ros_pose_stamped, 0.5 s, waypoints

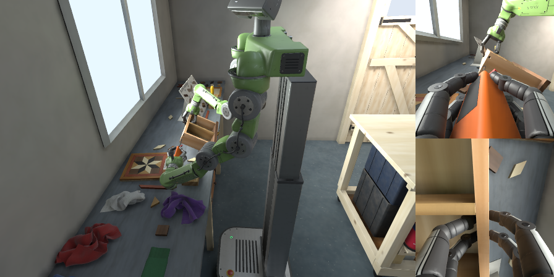R 459 -492 961, 41 0 -91, 91 3 41, 7, tips 17 -12 146, 18 11 146, -18 11 146, -18 -12 145. L 457 -170 942, 3 -100 3, -100 -3 1, 16, tips 20 15 144, 18 -17 145, -18 -19 145, -18 19 145. Base. Camera 120 989 1729, 12 -85 -51, -99 -11 -5
right_pose: {position: {x: 0.4586, y: -0.4922, z: 0.9607}, orientation: {x: 0.682, y: 0.700, z: 0.147, w: 0.150}}
right_gripper: {position: 0.0066}
right_thumb: {thumb_x: 0.0172, thumb_y: -0.0116, thumb_z: 0.1455}
right_index: {index_x: 0.0184, index_y: 0.0110, index_z: 0.1456}
right_middle: {middle_x: -0.0184, middle_y: 0.0109, middle_z: 0.1457}
right_ring: {ring_x: -0.0184, ring_y: -0.0118, ring_z: 0.1454}
left_pose: {position: {x: 0.4570, y: -0.1698, z: 0.9422}, orientation: {x: 0.502, y: -0.482, z: 0.512, w: 0.504}}
left_gripper: {position: 0.0156}
left_thumb: {thumb_x: 0.0202, thumb_y: 0.0145, thumb_z: 0.1437}
left_index: {index_x: 0.0184, index_y: -0.0171, index_z: 0.1448}
left_middle: {middle_x: -0.0184, middle_y: -0.0187, middle_z: 0.1453}
left_ring: {ring_x: -0.0184, ring_y: 0.0185, ring_z: 0.1452}
base: {forward: 0.0000, left: 0.0000, turn_left: 0.000}

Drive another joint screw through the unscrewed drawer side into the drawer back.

right_pose: {position: {x: 0.4576, y: -0.4845, z: 0.9596}, orientation: {x: 0.681, y: 0.703, z: 0.148, w: 0.144}}
right_gripper: {position: 0.0000}
right_thumb: {thumb_x: 0.0177, thumb_y: 0.0235, thumb_z: 0.1206}
right_index: {index_x: 0.0184, index_y: -0.0369, index_z: 0.1056}
right_middle: {middle_x: -0.0184, middle_y: -0.0376, middle_z: 0.1048}
right_ring: {ring_x: -0.0184, ring_y: 0.0352, ring_z: 0.1064}
left_pose: {position: {x: 0.4559, y: -0.1795, z: 0.9419}, orientation: {x: 0.501, y: -0.491, z: 0.510, w: 0.497}}
left_gripper: {position: 0.0008}
left_thumb: {thumb_x: 0.0183, thumb_y: -0.0154, thumb_z: 0.1248}
left_index: {index_x: 0.0164, index_y: 0.0281, index_z: 0.1119}
left_middle: {middle_x: -0.0204, middle_y: 0.0283, middle_z: 0.1114}
left_ring: {ring_x: -0.0184, ring_y: -0.0284, ring_z: 0.1112}
base: {forward: 0.0001, left: 0.0000, turn_left: 0.000}
